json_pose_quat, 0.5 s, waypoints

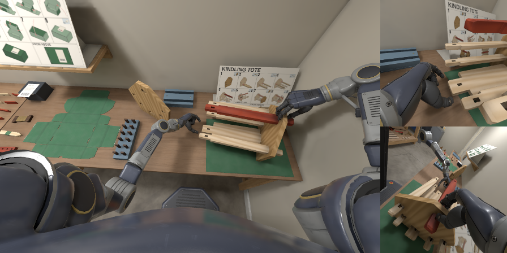R 444 -364 1128, 0 12 -99, 4 99 12, 12, tips 20 35 123, 26 63 126, 7 60 125, -10 42 56, -22 42 51. L 497 -14 920, -7 -72 -70, -99 15 -6, 40, tips 15 -9 125, 15 -84 125, 6 -44 74, -10 -40 67, -21 -39 60. Base. Head 4 60. Camera 97 6 1604, 50 3 -87, 6 -100 0
{"right": {"position": [0.444, -0.364, 1.128], "rotation": [0.002, -0.018, -0.998, -0.059], "gripper": 0.012, "thumb": [0.020, 0.035, 0.123], "index": [0.026, 0.063, 0.126], "middle": [0.007, 0.060, 0.125], "ring": [-0.010, 0.042, 0.056], "little": [-0.022, 0.042, 0.051]}, "left": {"position": [0.497, -0.014, 0.920], "rotation": [0.279, 0.591, -0.706, 0.273], "gripper": 0.040, "thumb": [0.015, -0.009, 0.125], "index": [0.015, -0.084, 0.125], "middle": [0.006, -0.044, 0.074], "ring": [-0.010, -0.040, 0.067], "little": [-0.021, -0.039, 0.060]}, "base": [0.000, 0.000, 0.000], "head": [0.061, 1.048]}

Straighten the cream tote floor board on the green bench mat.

{"right": {"position": [0.446, -0.367, 1.120], "rotation": [0.003, -0.018, -0.998, -0.057], "gripper": 0.000, "thumb": [0.019, 0.063, 0.111], "index": [0.021, 0.043, 0.118], "middle": [0.005, 0.045, 0.117], "ring": [-0.010, 0.043, 0.056], "little": [-0.021, 0.041, 0.052]}, "left": {"position": [0.514, -0.026, 0.900], "rotation": [0.343, 0.573, -0.686, 0.288], "index": [0.015, -0.085, 0.125], "ring": [-0.010, -0.040, 0.066]}, "head": [0.058, 1.047]}
